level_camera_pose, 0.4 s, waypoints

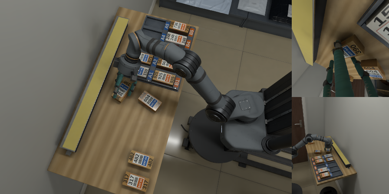R -128 1048 409, -32 83 -46, 46 56 69, 80. Camera 1028, 0 94 34, 100 0 0
R468762352468583454546556569080

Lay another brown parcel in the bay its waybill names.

R468762352468583454546556569066
